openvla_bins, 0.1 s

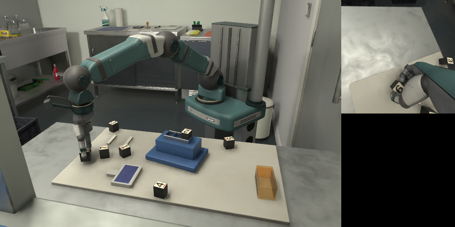R -267 128 829, 17 97 -20, -18 23 96, 15, tips 16 38 123, 23 67 95, 5 69 100. Base. Camera 1321, -2 -91 -41

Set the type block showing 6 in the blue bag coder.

137 117 125 130 123 124 0 128 128 128 128 128 128 128 128 128 128 128 128
